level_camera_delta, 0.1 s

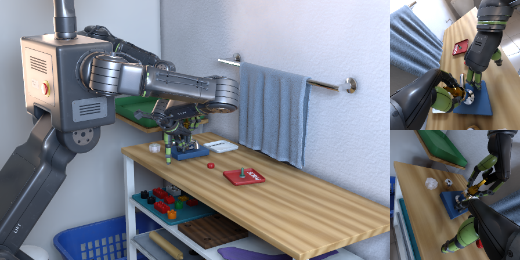R -70 649 1947, 3 100 9, 37 -9 92, 92, tips 15 -7 124, 24 101 125, 6 100 125, -10 40 66, -22 39 60. L -33 578 2047, 0 100 2, -81 -1 59, 20, tips 16 -33 124, 24 -68 125, 6 -68 124, -10 -42 56, -22 -42 51. Base. Camera 681, 0 28 96, 100 0 0

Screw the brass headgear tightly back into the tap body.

R498512495495500503485t500500500i500500500m501489502r500500499l500500500 L501502499499529501485t500481493i499506499m500506498r500500500l501501501 B500500500
